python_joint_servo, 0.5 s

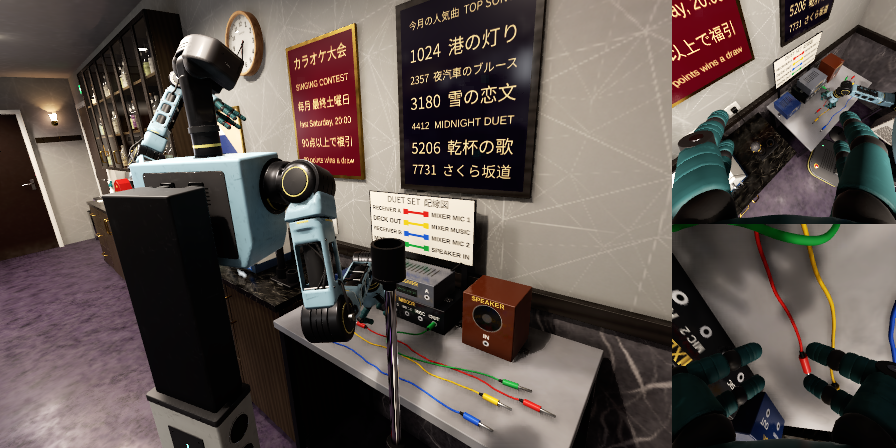R joints -21 12 -2 116 10 -77 -135, 368 -259 58, 29 1 -96, -76 61 -22, 38, tips 19 -27 112, 19 27 112, -19 27 112, -19 -27 112. L joints 102 58 -44 80 -63 103 -112, 467 267 696, 33 -68 -66, -90 -43 0, 112, tips 19 66 131, 19 -66 131, -19 -66 131, -19 66 131. Torso joints 849. Base. Camera -527 -589 651, 86 43 -28, 42 -90 -8
right.servo_j([-0.368, 0.215, -0.031, 2.021, 0.168, -1.348, -2.363])
right.gripper.move(0.038)
right.move_thumb(0.019, -0.027, 0.112)
right.move_index(0.019, 0.027, 0.112)
right.move_middle(-0.019, 0.027, 0.112)
right.move_ring(-0.019, -0.027, 0.112)
left.servo_j([1.778, 1.007, -0.768, 1.399, -1.102, 1.803, -1.957])
left.gripper.move(0.112)
left.move_thumb(0.019, 0.066, 0.131)
left.move_index(0.019, -0.066, 0.131)
left.move_middle(-0.019, -0.066, 0.131)
left.move_ring(-0.019, 0.066, 0.131)
torso.move(0.849)
base.move(0.000, 0.000, 0.000)

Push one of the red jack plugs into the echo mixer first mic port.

right.servo_j([-0.096, 0.252, -0.216, 1.801, 0.221, -1.642, -2.524])
right.move_index(0.019, 0.028, 0.112)
left.servo_j([1.777, 1.010, -0.766, 1.404, -1.100, 1.803, -1.955])
